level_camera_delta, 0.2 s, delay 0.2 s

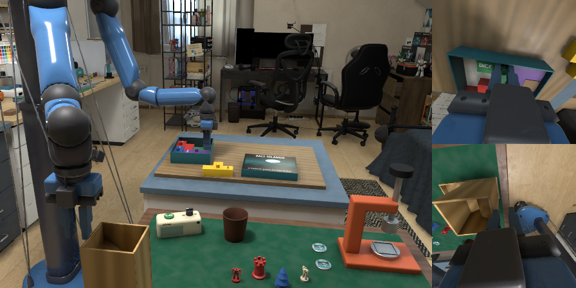R -272 412 634, -3 100 2, -100 -3 4, 22. L -30 527 1493, 0 100 0, -7 0 -100, 15. Base. Camera 592, 1 33 94, 100 -2 0

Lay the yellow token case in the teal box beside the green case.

R505503498500500499502 L502501499500500500515
